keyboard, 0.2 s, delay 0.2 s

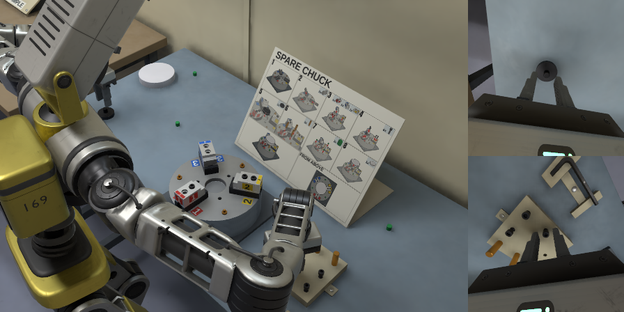R 115 984 700, 0 100 0, -97 0 -25, 28. L -402 974 1313, -1 100 0, 70 0 -72, 34. Base. Camera 1032, 0 68 74, 100 1 0

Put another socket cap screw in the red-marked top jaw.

R> x28
